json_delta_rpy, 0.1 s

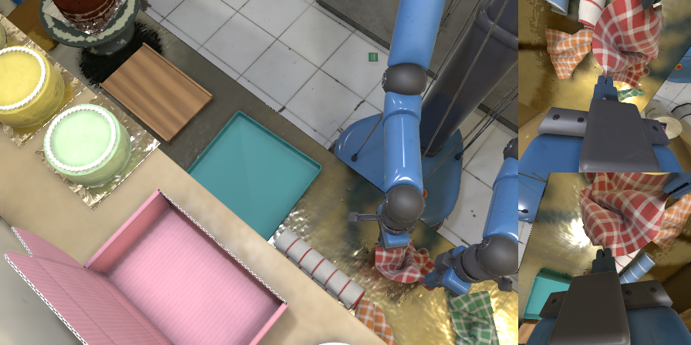R 553 126 999, 10 13 -99, 65 75 16, 2. L 556 262 1008, 28 -13 -95, -95 -20 -25, 2. Base. Camera 863 78 2078, -20 -26 -94, -69 73 -5

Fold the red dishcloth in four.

{"right": {"position": {"x": -0.8, "y": -6.7, "z": 5.9}, "rotation": {"roll": -1.3, "pitch": -2.0, "yaw": 2.9}}, "left": {"position": {"x": -0.6, "y": -5.9, "z": 7.0}, "rotation": {"roll": 0.7, "pitch": -1.4, "yaw": -0.4}}}
